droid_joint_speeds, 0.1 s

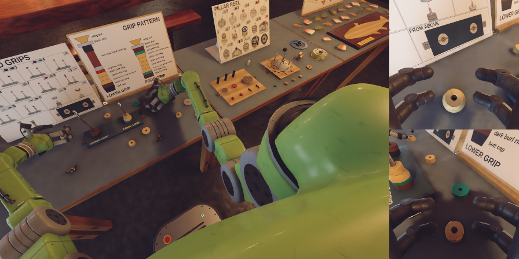R joints 12 16 44 31 85 -89 36, 695 -117 834, 43 75 -50, 87 -50 1, 46, tips 18 -31 131, 18 31 131, -18 31 130, -18 -31 131. L joints 24 16 47 28 77 -75 38, 734 280 837, 71 -50 -50, -58 -82 0, 51, tips 18 34 133, 18 -34 133, -18 -34 133, -18 34 133. Torso joints 621. Base. Camera 95 -35 1454, 46 -27 -85, -51 -86 0

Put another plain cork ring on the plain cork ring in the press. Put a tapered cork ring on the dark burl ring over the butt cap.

[0.00, 0.01, -0.01, 0.00, 0.00, 0.00, 0.00, 0.64, 0.000, 0.000, 0.000, 0.000, 0.000, 0.000, 0.000, 0.000, 0.000, 0.000, 0.000, 0.000, 0.00, 0.03, -0.03, -0.02, 0.00, 0.02, -0.02, 0.59, 0.000, 0.000, 0.000, 0.000, 0.000, 0.000, 0.000, 0.000, 0.000, 0.000, 0.000, 0.000, 0.000, 0.000, 0.000, 0.00]
